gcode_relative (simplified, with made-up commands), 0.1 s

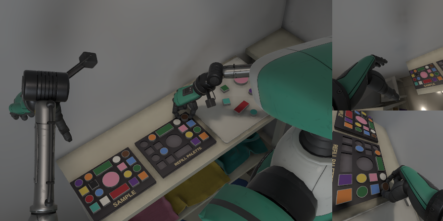R 527 -197 28, 1 0 -100, 77 64 1, 14, tips 16 27 125, 15 67 125, 7 45 62, -10 43 56, -22 42 51. L 499 262 469, 0 0 -100, -100 0 0, 96, tips 15 12 123, 21 -106 124, 4 -106 125, -13 -107 122, -28 -104 102. Base. Camera -58 442 1096, 47 -44 -77, -74 -67 -7

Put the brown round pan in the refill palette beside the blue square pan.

T1 G91 G1 X0.0 Y0.0 Z3.4 A0.0 B0.0 C-0.2 S16.9
